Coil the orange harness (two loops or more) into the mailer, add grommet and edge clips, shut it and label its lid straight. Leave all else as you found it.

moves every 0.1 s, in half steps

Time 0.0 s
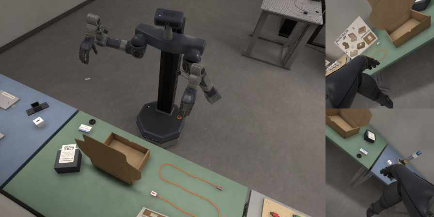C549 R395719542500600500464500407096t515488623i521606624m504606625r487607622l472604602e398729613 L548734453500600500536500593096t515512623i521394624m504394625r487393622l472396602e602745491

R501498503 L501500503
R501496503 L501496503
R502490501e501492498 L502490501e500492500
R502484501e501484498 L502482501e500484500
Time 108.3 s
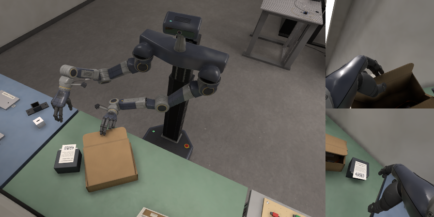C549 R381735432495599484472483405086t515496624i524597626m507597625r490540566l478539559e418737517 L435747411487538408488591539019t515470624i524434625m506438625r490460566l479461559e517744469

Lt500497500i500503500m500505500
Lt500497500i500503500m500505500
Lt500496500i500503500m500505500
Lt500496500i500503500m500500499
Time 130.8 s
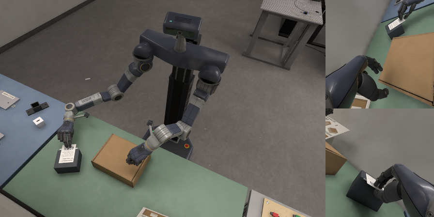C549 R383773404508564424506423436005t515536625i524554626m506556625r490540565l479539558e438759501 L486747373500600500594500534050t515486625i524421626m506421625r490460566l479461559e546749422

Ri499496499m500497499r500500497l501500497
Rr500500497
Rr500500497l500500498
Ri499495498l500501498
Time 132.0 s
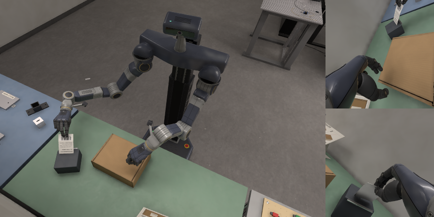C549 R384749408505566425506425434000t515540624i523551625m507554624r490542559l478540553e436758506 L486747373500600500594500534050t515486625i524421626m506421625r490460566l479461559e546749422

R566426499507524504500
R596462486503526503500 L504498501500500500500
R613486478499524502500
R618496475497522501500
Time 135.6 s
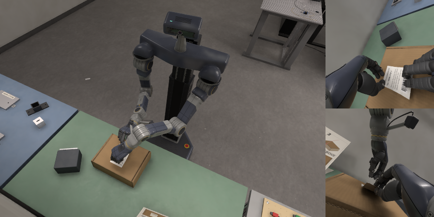C549 R465763399476559423469420449000t515539624i524551625m506553624r490542559l478540553e489776527 L461758381500600500594500533006t516461622i523440624m506439624r490459565l479461559e538747427

Lt500497500i500502500m500503499r500500499l500500499
Lt499506502i500498501m500498501r500500501l500500501
hold
L502498501m500498501
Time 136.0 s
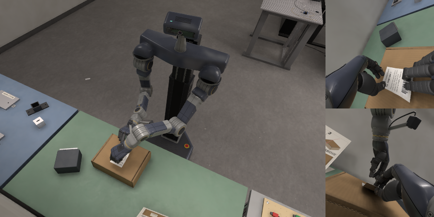C549 R465763399476560423468421448000t514539624i524551625m506553624r490542559l478540553e489776527 L461758381500600500594500534014t515467624i523438625m506438625r490460566l479461560e538747427

hold
L494510504
L484530509
L483540511
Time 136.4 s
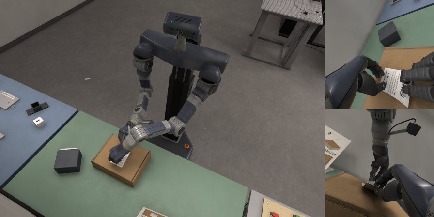C549 R465763399476560423468421448000t514539624i524551625m506553624r490542559l478540553e489776527 L458763382500600500594500533015t515468624i523438625m506438625r490459566l479461560e538748428

L490536509
Ri499497499m500497499 L497532503
L500528500
L504522501
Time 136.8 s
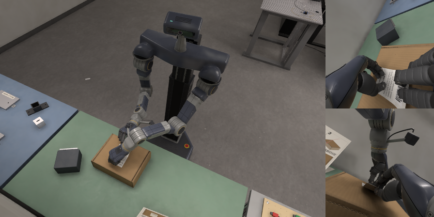C549 R465763399476560423468421448000t514539624i523551625m506552624r490542559l478540553e489776527 L457768382499600500594501534014t514467624i523438625m506438625r490459566l479461560e538750430

L505522504t501501500
hold
Lt501503501
hold
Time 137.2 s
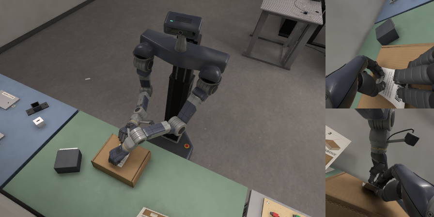C549 R465763399476560423468421448000t514539625i523551625m506552624r490542559l478540553e489776527 L457768382499600500594501534014t514467624i523438625m506438625r490459566l479461560e538750430

Rt500503499i500499499m500499499 Lt501504501
Rt499500500i500499500m500500501 Lt502504501
Rt500498500i500502500m500502500 Lt502504502
Rt500497500i500503500m500503500 Lt502504502
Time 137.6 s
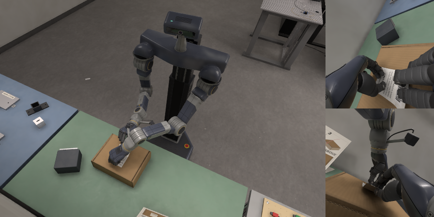C549 R465763399476560423468421448000t514537625i523551625m506553625r490542559l478540553e489776527 L457768382499600500594501534014t515467624i523438625m506438625r490459566l479461560e538750430

Rt500496500i500505500m500504500
Rt500494499i500509500m500506500r500500502l500500502 L503520503t502505502
Rt501495499m500506500l500500503
Rl500500503 Lt502505501
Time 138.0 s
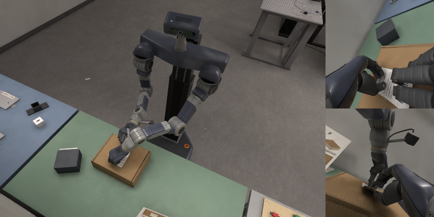C549 R465763399476560423468421448015t514530624i523560625m506560624r490542561l478540556e489776527 L457768382499600500594501534015t515468625i523438625m506438625r490459566l479461560e538750430

Rm500502501r500500502 Lt502505501
R501498503t501500500l500500502
Rt501501500r500500502 Lt502505501
Rr500500502
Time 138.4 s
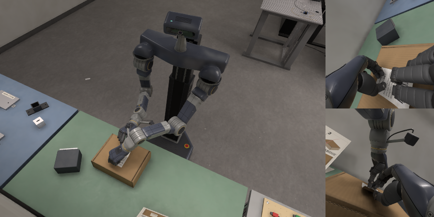C549 R465763399476559423468420448017t515529624i523561625m506561625r490542563l478540558e489776527 L457768382499600500594501534015t515468624i523438625m506438625r490459566l479461560e538750430

Rt501502500r500500502l501500501
Rt501502500
Rt501502500r500499501l501499501
R502498505t501502500r500499501
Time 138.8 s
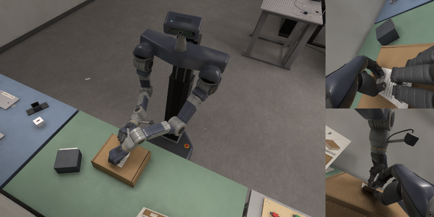C549 R465763399476560423468421448016t515531624i523561625m506561625r490541565l479540559e489776527 L457768382499600499594501534015t515468624i523438625m506438625r490459566l479461560e538750430

R505494510 Lt502506501
R509492518r500499501
R511490523502500501500
R511490525507502498500t500501500e497498514
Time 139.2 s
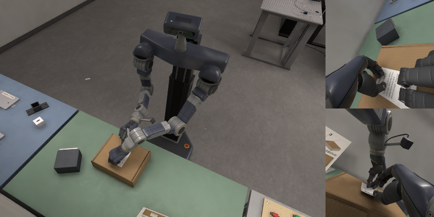C549 R467761403476560424468421447014t516532624i523561625m506561625r490540566l479539559e490775530 L457768382499600499594501534015t515468624i523438625m506438625r490459566l479461560e538750430

R513486530515502493500
R516488529516500491500t499500500 Lt502506502
R509496516510498495500 Lt501500500i500502499m500502499
Lt501494499i500504499m500504499r500500498l500500498
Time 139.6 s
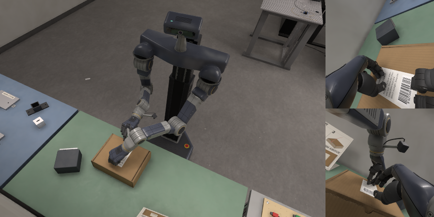C549 R469760408479568430465428441014t515532624i523561625m506561625r490540566l479539559e489775532 L457768382499600500594501534014t515468624i523439625m506439625r490459566l479461560e538750430

Lt500501501i500499500m500499500r499500500l501500500
Lm500498501r500500501
Ll500500501
Lt501503501
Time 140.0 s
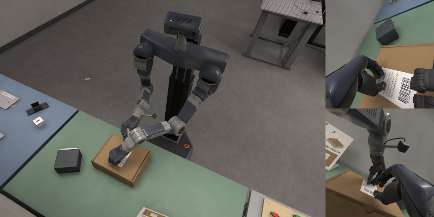C549 R469760408479568430465428440014t515532624i523561625m506561625r490540566l479539559e489775532 L457768382499600500594501534014t515467624i523437625m506438626r490460566l479461560e538750430

R499500497 Lt501503501
Lt501503501
Lt501504501
hold
hold
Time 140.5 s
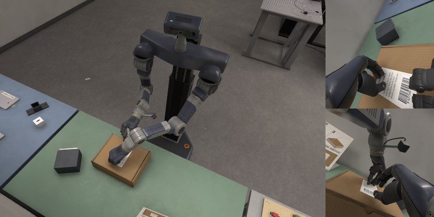C549 R469760408479568430465428441014t515532624i523561625m506561625r490540566l479539559e489775531 L457768382499600500594501534015t515468624i523437625m506438626r490460566l479461560e538750430

R495486513t500493500i500508500m500508500 L505496504
R485474525t500484500i500516500m500516500 L508476509
R456468536t500484500i500516500m500516500 L516470529
R427468547 L524482548t500499500
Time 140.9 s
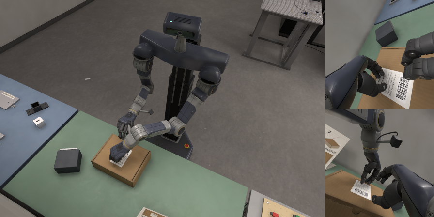C549 R462755413479568430465428440045t515517625i523577625m506577625r490540566l479539559e490775534 L459764386500600500594500534018t515471625i523437625m506438626r490460566l479461560e538751430

R417472545503498503500 L519508538
R417476539507494504500 L507528515t500498499
R416480530509492503500 L499528502
R411484526513488506500 L501516498
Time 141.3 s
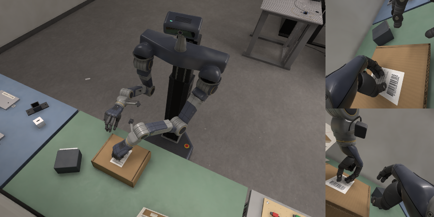C549 R442750421480572433469431435049t515515624i523579625m506579625r490540566l479539559e491775530 L460768389499600500594501534017t516470624i523437625m506438626r490460566l479461560e541755433

R406484529514486507500 L502512501t499499500
R404482528514484507500 Lt499498500
R430486520511488506500 L502498501
R471494511 L503474503
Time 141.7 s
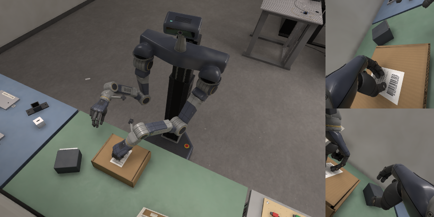C549 R425747426483576438479435427050t515514624i523579625m506579625r490540566l479539559e484777511 L460767389500600500594500534016t515469624i523437625m506438626r490460566l479461560e541755433

L512468521
L526480549
L527508551t500501500
L514528526
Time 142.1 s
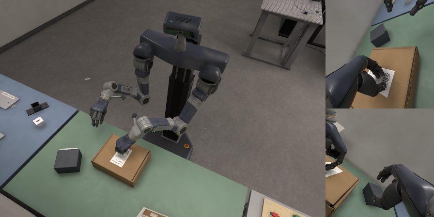C549 R425747427483576438479436426050t515514624i523579625m506579625r490540566l479539559e483777510 L464766398499600500594501534016t515468624i523437625m506438626r490460566l479461560e543758436

R501500498 L502532505
L501520498
L503514499
hold
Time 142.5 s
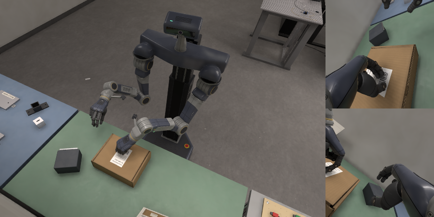C549 R425747427483576438479436426050t515514624i523579625m506579625r490540566l479539559e483777510 L464768398499600500594501534017t515469624i523437625m506438626r490460566l479461560e544759437

Lt500499501
hold
Lt499499501
hold
Lt499499500
R502498501
hold
R502500501 Lt499498499
hold
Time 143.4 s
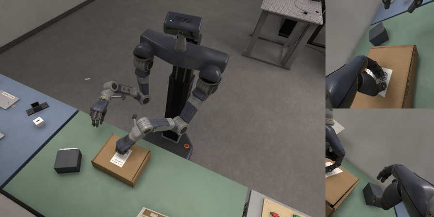C549 R425747427483577438479436426050t515514624i523579625m506579625r490540566l479539559e483777510 L464767398500600500594500534016t515469624i523437625m506438626r490460566l479461560e544759437

hold
L504476499t498504500i500495500m500495500
L511442499499498502500t498514500i500487500m500486500
L532428500496492505500t500518500i500485500m500484500
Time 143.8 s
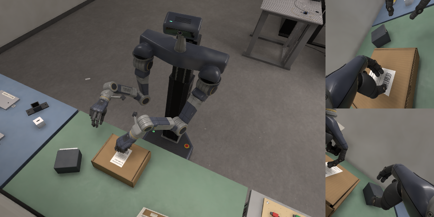C549 R425748426483577438479436426050t515514624i523579625m506579625r490540566l479539559e483777510 L466760397499600500594501535034t514478624i523428625m506428626r490460566l479461560e542757436

L558442503495486509500t501512500
L579458504494480511500e526526517
L590468501494478511500
L593472500492476510500
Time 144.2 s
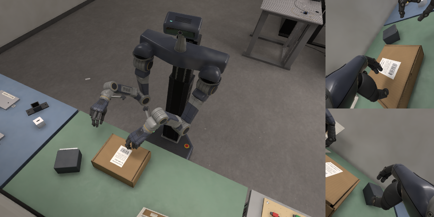C549 R425747427483577438479436426050t515514624i523579625m506579625r490540566l479539559e484777510 L483751397491599494587511548050t515486624i523421625m506420626r490460566l479461560e548762438

L593474500492476510500
L592474502494476513500
L592472502494476513500
L592472502492476510500
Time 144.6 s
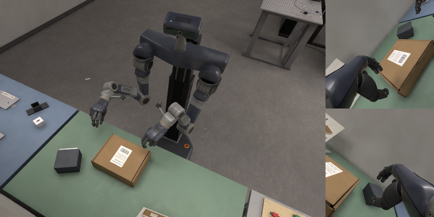C549 R425747427483577438479436426050t515514624i523579625m506579625r490540566l479539559e483777510 L502745397483598486575522562050t515486624i523421625m506420626r490460566l479461560e556768443

L586474502493478508500
L554484502496486505500
hold
hold
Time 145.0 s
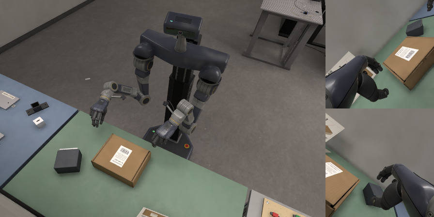C549 R425747427483577438479436426050t515514624i523579625m506579625r490540566l479539559e483777510 L511742397481597482569526568050t515486624i523421625m506420626r490460566l479461560e560770445

L500500500
L494502498500502500500t500494500i500504500m500505500
L462512489503510497500t500486500i500512500m500512500
L426524477505518491500m500513500
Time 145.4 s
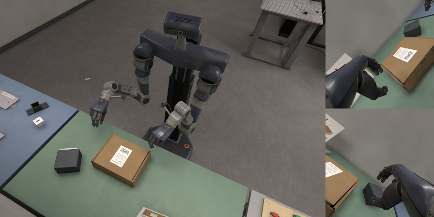C549 R425747427483576438479436426050t515514624i523579625m506579625r490540566l479539559e483777510 L505744395483597484573523565032t515477624i523429625m506429626r490460566l479461560e559769444

L409530471506520489500t500489500i500511500m500511500
L407530470506522489500t501495499i500503500m500504499r500500499l500500499
L407530470506522489500t500499500i500502500m500503499r499500500l501500500
L409528471505522491500t500497499i500502499m500503499
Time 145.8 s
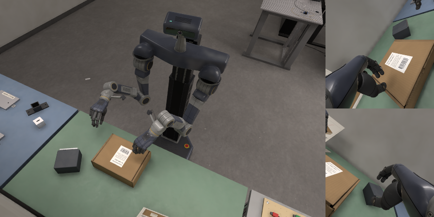C549 R425747427483577438479436426050t515514624i523579625m506579625r490540566l479539559e483777510 L485751388490599492584513553019t515470624i523435625m506437625r490460566l479461560e551763438

L409528471507520492500t501487496i499507498m500508497r500500498l500500498
L406530472507520492500t500499500i500501500m500501500r501500500l499500500
L407530470505522491500t501492498i500504499m500503499r500500498l500500499
L412530472505522491500t499506502i501498501m500496502r500500501l501500501
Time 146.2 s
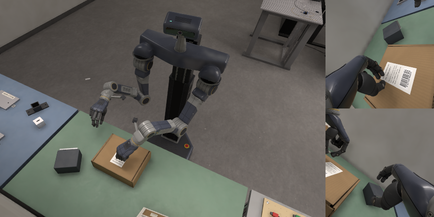C549 R425747427483577438479436426050t515514624i523579625m506579625r490540566l479539559e484777510 L465758382498600499592503539006t516462622i523440624m506441624r490460565l478461559e542753431

L435528480504516495500t500497499i500501500m500502500r499500500l501500500
L460528488501508498500t499506502i500498501m500497501r500500501l500500501
L480528495
L494528500
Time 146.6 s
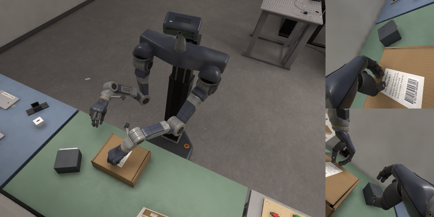C549 R425747427483577438479436426050t515514624i523579625m506579625r490540566l479539559e484777510 L456765380500600500594500533014t515468624i523438625m506438625r490460566l478461560e537747428

L500530500
L500526500
L500516500
hold
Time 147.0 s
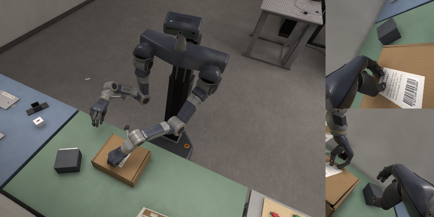C549 R425747427483576438479436426050t515514624i523579625m506579625r490540566l479539559e484777510 L456768379499600500594501534016t514469624i523438625m506438625r490460566l478461560e537748429

hold
Lt501500500
hold
hold
L508468503t501504500i500495500m500495500
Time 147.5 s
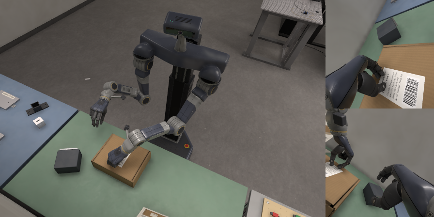C549 R425747427483577438479436426050t515514624i523579625m506579625r490540566l479539559e484777510 L456768380500600500594500534016t515469624i523438625m506437625r490460566l478461560e537748429

L519428506499498502500t501514500i500487500m500487500
L547422516496490507500t500517500i500484500m500484500
L578446527495484509500t500512500
L596464533494480511500
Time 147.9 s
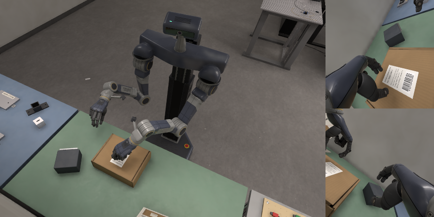C549 R425747427483577438479436426050t515514624i523579625m506579625r490540566l479539559e484777510 L467754383494600496591507541049t515485624i523421625m506421625r490460566l478461560e540752429

L605470532494478511500t500501500
L605474532494478511500
L605474534494476511500
L605474534495476509500
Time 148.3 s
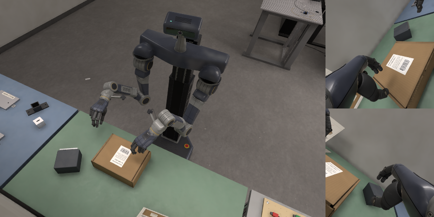C549 R425747427483577438479436426050t515514624i523579625m506579625r490540566l479539559e484777510 L490748390486598489581517556050t515486624i523421625m506420625r490460566l478461560e551763437

L605472534495478509500
L607474534494478511500
L599476532494478511500
L561486521
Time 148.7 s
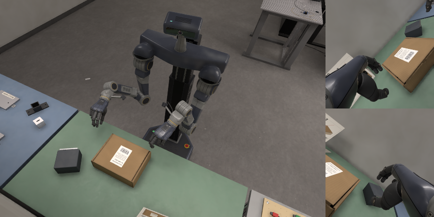C549 R425747427483577438479436426050t515514624i523579625m506579625r490540566l479539559e483777510 L511742397480596482569527567050t515486624i523421625m506420625r490460566l478461560e560770444

L521496507500496500500
L502500501
hold
hold
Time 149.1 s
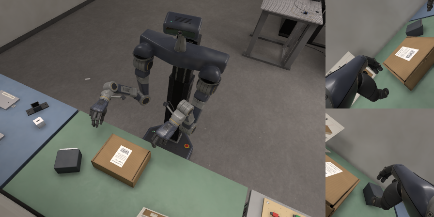C549 R425748427483577438479436426050t515514624i523579625m506579625r490540566l479539559e483777510 L511742397481597482569526567050t515486624i523421625m506420625r490460566l478461560e560770444

hold
hold
hold
hold
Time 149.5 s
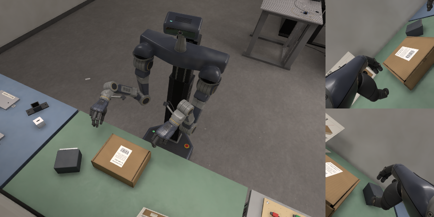C549 R425747427483577438479436426050t515514624i523579625m506579625r490540566l479539559e484777510 L511742397481597482569526567050t515486624i523421625m506420625r490460566l478461560e560770444

hold
hold
hold
hold
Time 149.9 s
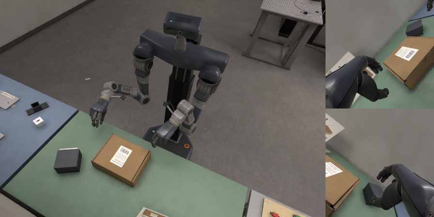C549 R425747427483577438479436426050t515514625i523579625m506579625r490540566l479539559e484777510 L511742397481597482569526567050t515486624i523421625m506420625r490460566l478461560e560770444

done
